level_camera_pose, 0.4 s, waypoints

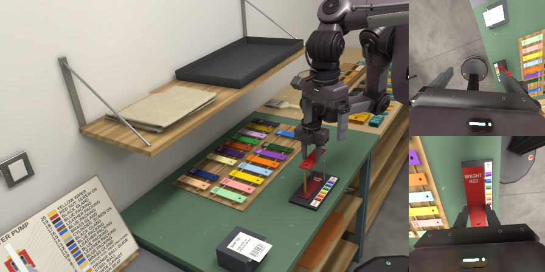R 294 756 1165, 0 100 0, 79 0 -62, 39. L 246 463 851, 0 100 0, -45 0 89, 110. Base. Camera 909, -6 47 88, 99 13 0
R574689541500600500579500438039 L561616463500600500455500589110 B500500500

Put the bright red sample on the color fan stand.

R572693540500600500579500438029
